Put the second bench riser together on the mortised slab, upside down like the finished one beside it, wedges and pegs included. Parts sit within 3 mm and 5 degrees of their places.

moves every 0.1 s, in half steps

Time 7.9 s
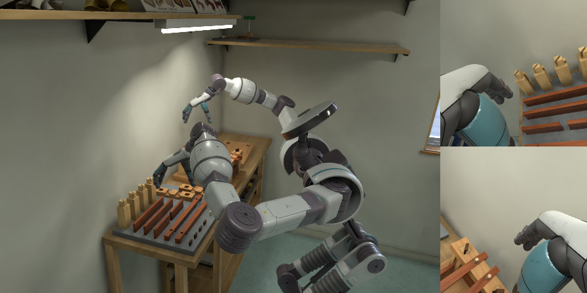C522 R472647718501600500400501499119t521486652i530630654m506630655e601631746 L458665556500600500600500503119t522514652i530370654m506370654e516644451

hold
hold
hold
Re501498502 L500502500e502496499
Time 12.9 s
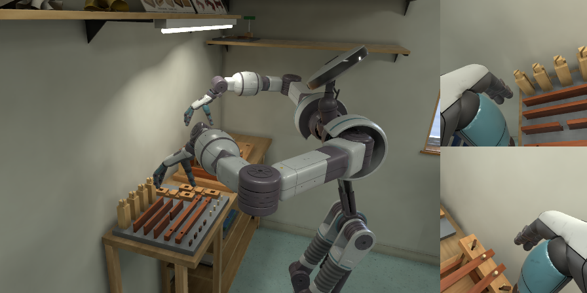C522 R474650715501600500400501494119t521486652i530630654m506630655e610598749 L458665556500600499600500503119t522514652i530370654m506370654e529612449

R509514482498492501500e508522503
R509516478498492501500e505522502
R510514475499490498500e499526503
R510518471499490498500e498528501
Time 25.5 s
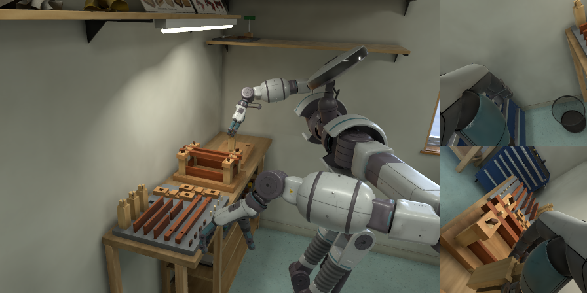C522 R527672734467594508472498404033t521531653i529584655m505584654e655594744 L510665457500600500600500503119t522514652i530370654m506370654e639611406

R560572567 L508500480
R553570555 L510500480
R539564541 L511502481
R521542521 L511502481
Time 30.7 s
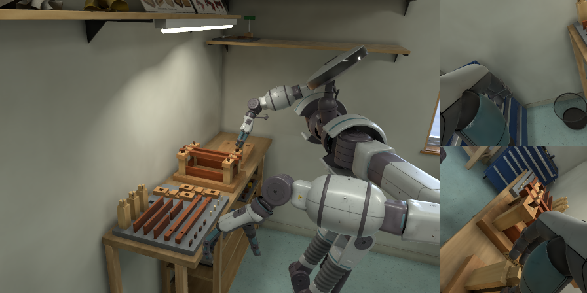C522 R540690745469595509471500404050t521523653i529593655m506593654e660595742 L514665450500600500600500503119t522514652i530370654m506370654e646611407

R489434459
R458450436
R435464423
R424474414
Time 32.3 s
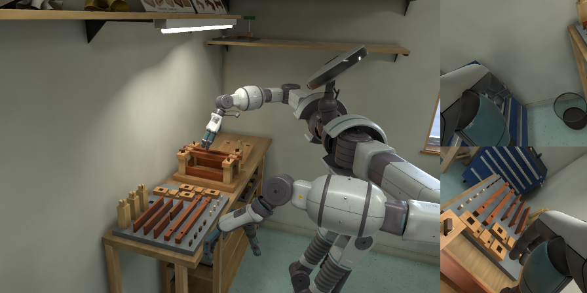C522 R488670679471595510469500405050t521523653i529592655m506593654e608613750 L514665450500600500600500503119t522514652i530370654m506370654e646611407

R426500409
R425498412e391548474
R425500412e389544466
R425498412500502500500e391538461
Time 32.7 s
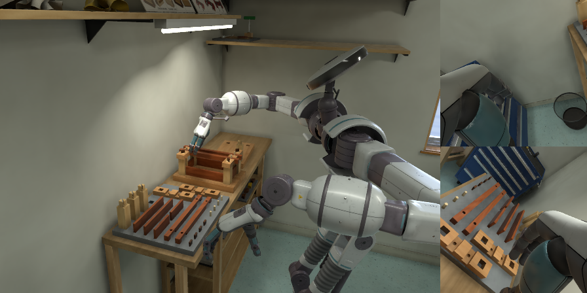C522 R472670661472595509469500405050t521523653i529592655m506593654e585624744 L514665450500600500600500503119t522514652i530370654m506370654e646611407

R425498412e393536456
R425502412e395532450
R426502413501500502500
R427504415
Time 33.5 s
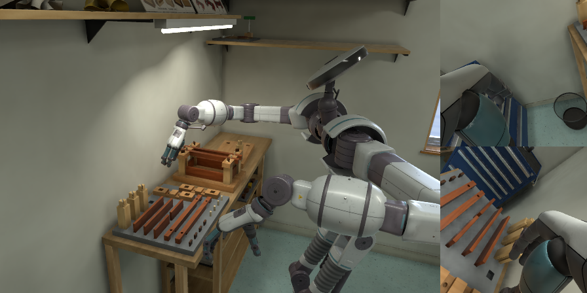C522 R443672626473596510467501405050t521523653i529592655m506593654e545636721 L514665450500600500600500503119t522514652i530370654m506370654e646611407

R441528431e439514441
R441530433e443512441
R443528432
R444532434
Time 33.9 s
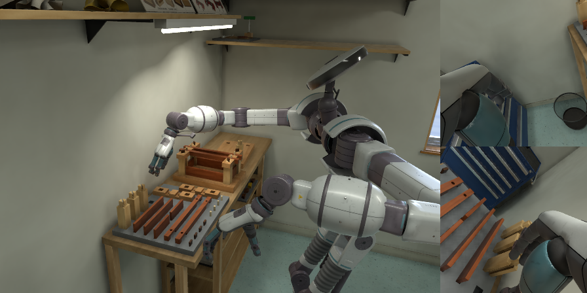C522 R430678612473596510467501406050t521523653i529592655m506593654e532639707 L514665450500600500600500503119t522514652i530370654m506370654e646611407

R444530434
R441530433500502500500
R447528439
R469518462
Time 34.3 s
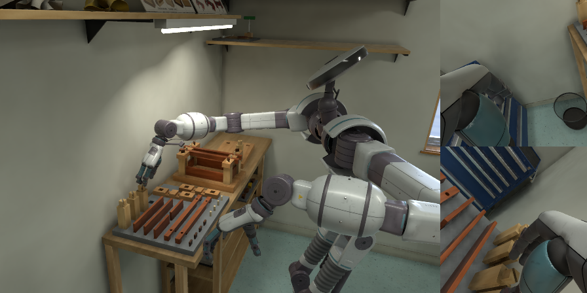C522 R419684598474596511466501406050t521523653i529592655m506593654e522642692 L514665450500600500600500503119t522514652i530370654m506370654e646611407

R490508489
hold
hold
hold
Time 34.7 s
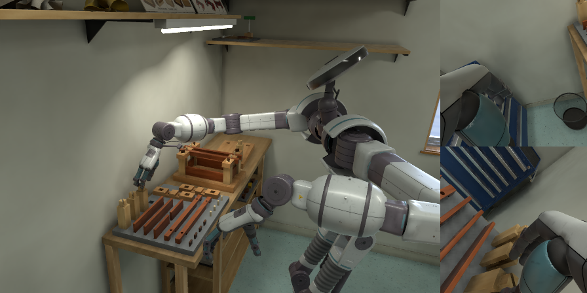C522 R418684597473596511466501406050t521523653i529592655m506593654e521642691 L514665450500600500600500503119t522514652i530370654m506370654e646611407

hold
R497502499
R497502499
hold
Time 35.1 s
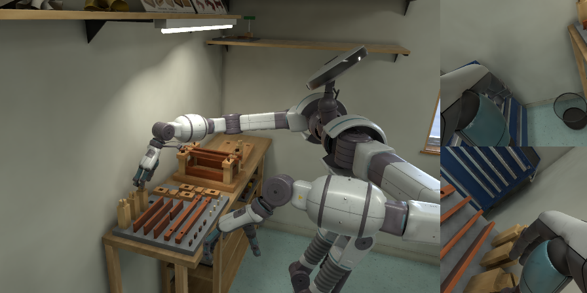C522 R417685596473596511466501406050t521523653i529592655m506593654e521642690 L514666450500600500600500503119t522514652i530370654m506370654e646611407

hold
hold
R498504501
R493526503
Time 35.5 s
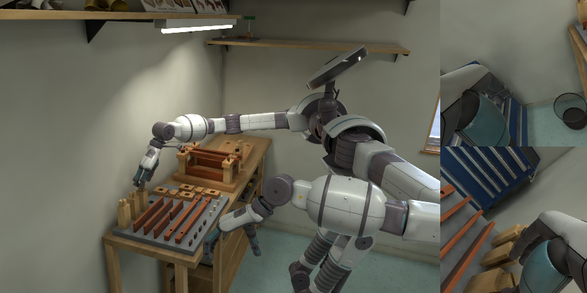C522 R417685596473596511466501406050t521523653i529592655m506593654e521643690 L514665450500600500600500503119t522514652i530370654m506370654e646611407

R486548507500498500500t500502500i500497500m500498500e501514493
R482562509t500505500i500494500m500495500e502520490
R481554507i500494500e501520488
R488538503t500504500i500494500m500495500e500516491
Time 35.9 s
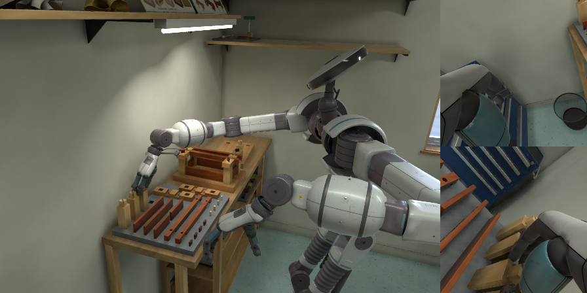C522 R414696598473596510467501406041t522526653i529588655m506589654e521646688 L514665450500600500600500503119t522514652i530370654m506370654e646611407

R496518500t500504500i500499500m500495500
Rt500504500
Rt500499500i500498500m499500500
Rt501510498i500490498m500497499
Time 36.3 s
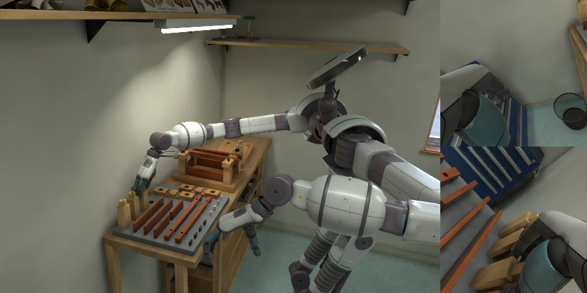C522 R413698598473596510467501406037t522529653i529586655m506585655e521647688 L514665450500600500600500503119t522514652i530370654m506370654e646611407

Rt501521495i500483496m500494498
Rt502525493i500483495m500492497
Rt502521495i500485496m500494498
Rt502519495m500493498
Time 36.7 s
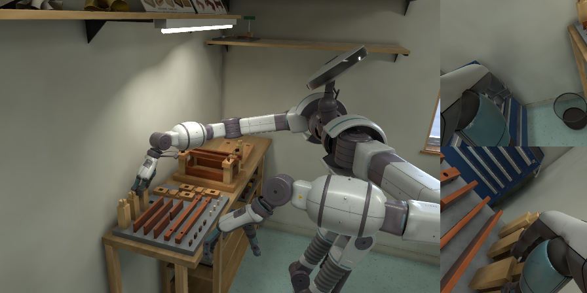C522 R413698598473596510467501406032t521531653i530583655m506584654e521647688 L514665450500600500600500503119t522514652i530370654m506370654e646611407

R501496502t501516497i500487497m500494499
R501482502t501514497i500489497m500495499
R500468500t501512498i500490498m500496499
R499458498t501510498i499493498m500498499
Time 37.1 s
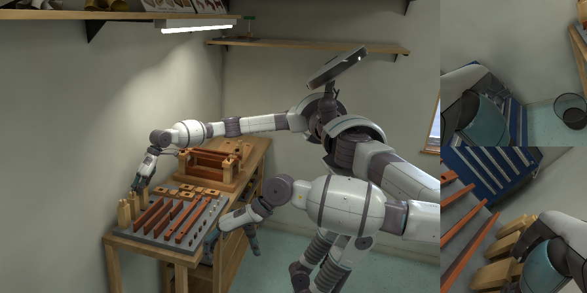C522 R413694598473596510467500406033t521530653i530583655m506583654e521646688 L514665450500600500600500503119t522514652i530370654m506370654e646611407

R502460499t501507499i499494499
R500474500t500505499i500495499m500499500
R500488500i500496499
R500500500t500504499
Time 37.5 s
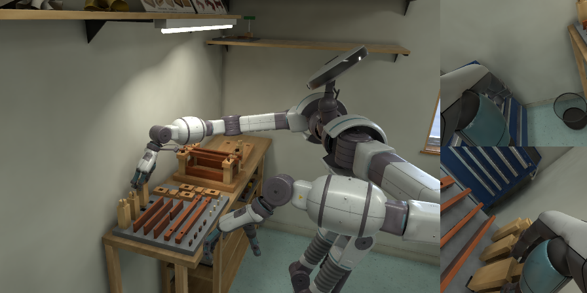C522 R413689598473596510467501406034t521529653i530583655m506584655e520644688 L514666450500600500600500503119t522514652i530370654m506370654e646611407

Ri500497499m500499499
hold
Rt501507499i500495499
Rt501510498i500493498m501498499
R502498499t501513497i500491498m501497499
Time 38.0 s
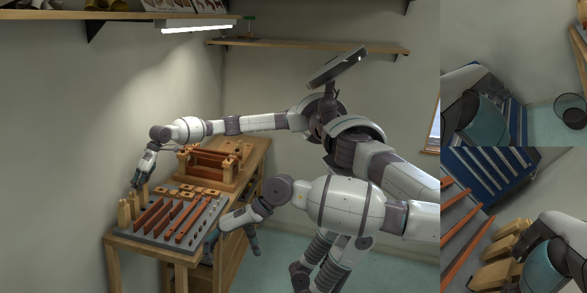C522 R413689598473596510467501406034t521529653i530583655m506584654e520644688 L514665450500600500600500503119t522514652i530370654m506370654e646611407

hold
Rm500496499
hold
hold
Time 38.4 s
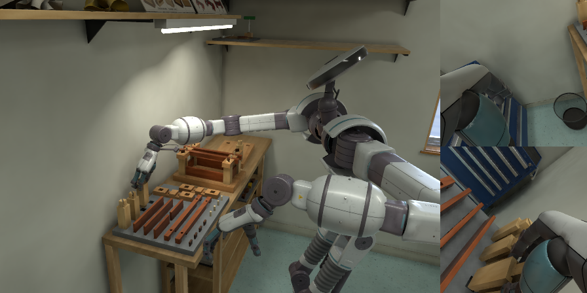C522 R413689598473596510467501406033t522530653i530583655m506584654e520644689 L514665450500600500600500503119t522514652i530370654m506370654e646611407

R516468530500508500500
R533438560500516500500
R544418579498522501500e542458580
R546424578500522500500
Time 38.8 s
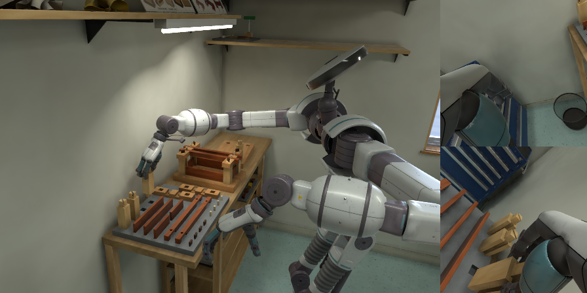C522 R420678610474596513456500410033t522530653i530583655m506584654e526639699 L514665450500600500600500503119t522514652i530370654m506370654e646611407

R543424577500520500500
R541426573499520498500
R541426572499522498500
R540424576501522497500
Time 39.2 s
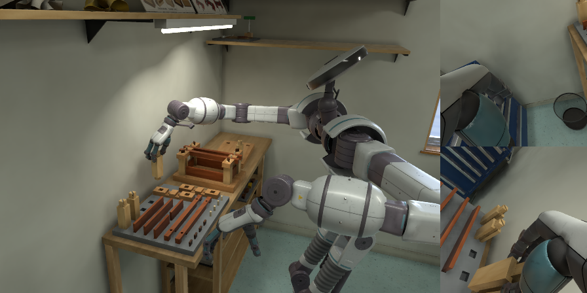C522 R428665623475596516445500417033t522530653i530583655m506584654e535632712 L514666450500600500600500503119t522514652i530370654m506370654e646611407

R543428581502522499500e548460555
R547440586500524500500t501511498m500497499e555464556
R551456589499524498500e562472557
R551470593499526498500e569478556
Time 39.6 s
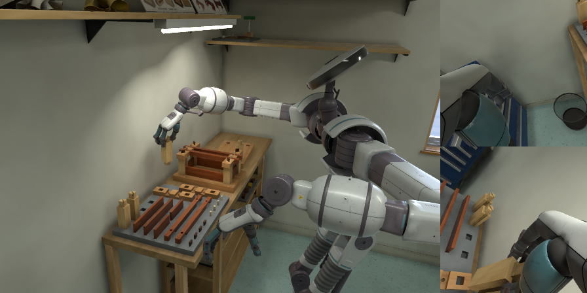C522 R439651643479596520430500428033t522530653i530583655m506584654e546625724 L514665450500600500600500503119t522514652i530370654m506370654e646611407

R553486597501526497500
R553494599500528500500
R554500600500528500500
R554500600499526498500
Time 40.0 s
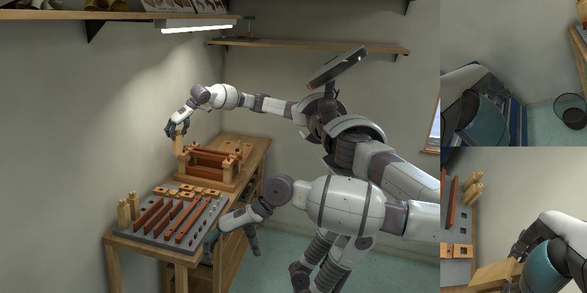C522 R450650664483596524417499444033t521530653i530583655m506584654e563623735 L514665450500600500600500503119t522514652i530370654m506370654e646611407

R553500599499526498500
R553500599502528499500t501510498i499492498
R553500599502528499500
R553498599500526500500
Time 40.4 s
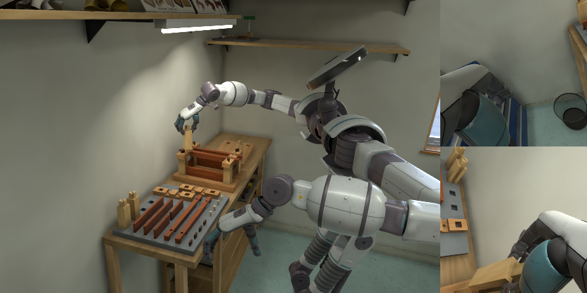C522 R461651684488596526408500461033t521530653i529583655m506584654e581619743 L514665450500600500600500503119t522514652i530370654m506370654e646611407

R553500599500526500500
R553498599502526499500
R555500598501528497500
R553504599499528498500
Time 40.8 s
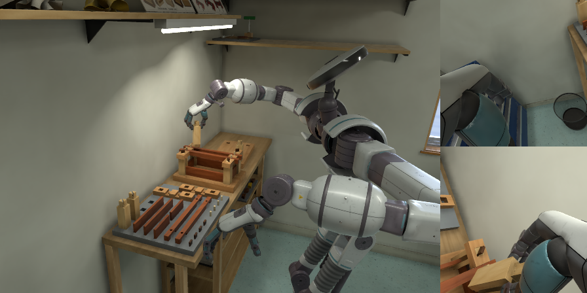C522 R472651705494596528402500479033t521530653i529583655m506584654e599614748 L514665450500600500600500503119t522514652i530370654m506370654e646611407

R553514597500526500500
R552528595502526499500
R552540591502524499500
R547554586500524500500
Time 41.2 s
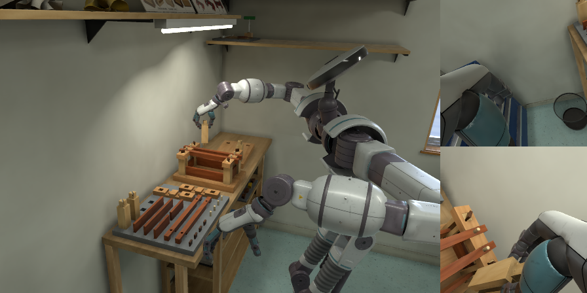C522 R483657724499596529400500497033t521530653i529583655m506584654e615608750 L514665450500600500600500503119t522514652i530370654m506370654e646611407

R546562582500522500500e560482500
R544566579502522499500e548490499
R542566580502522499500
R541568578500522500500
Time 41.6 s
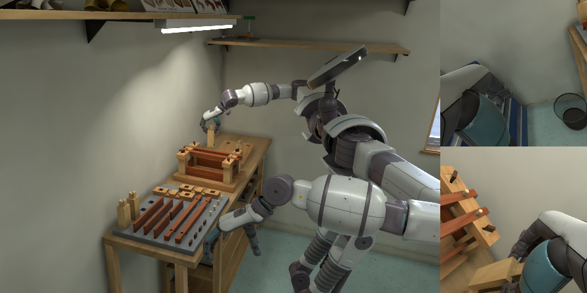C522 R492671741504596529401500513033t521530653i529583655m506584654e625605750 L514665450500600500600500503119t522514652i530370654m506370654e646611407

R544572579500522500500
R542568575501522502500
R537564564502518499500
R526558545502512499500
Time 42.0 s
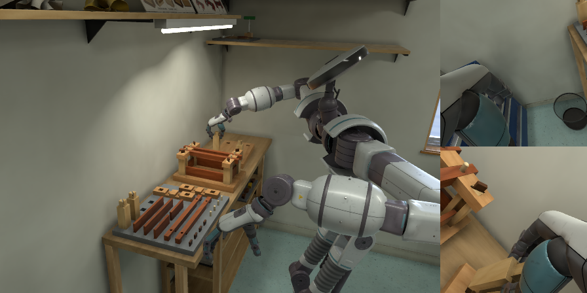C522 R500685755508596528404500527033t521530653i529583655m506584654e631602749 L514665450500600500600500503119t522514652i530370654m506370654e646611407

R513538523500506500500
R504518509
hold
hold
hold
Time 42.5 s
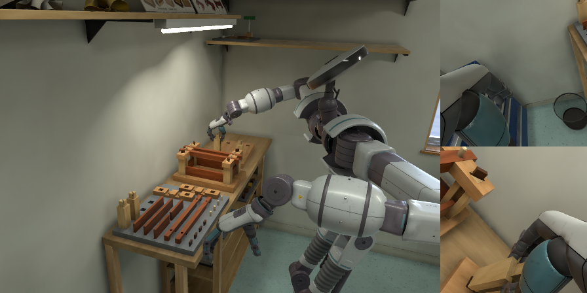C522 R501689757508596527404500528033t521530653i529583655m506584654e631602749 L514665450500600500600500503119t522514652i530370654m506370654e646611407

hold
R499506498
R499512498
R499514498
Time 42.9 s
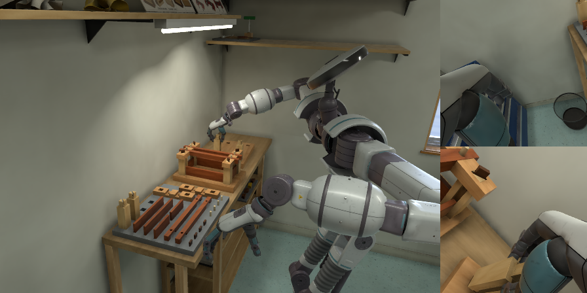C522 R501691757508596527404500528033t521530653i529583655m506584654e630603749 L514665450500600500600500503119t522514652i530370654m506370654e646611407

R500512500
hold
hold
hold
R501510497
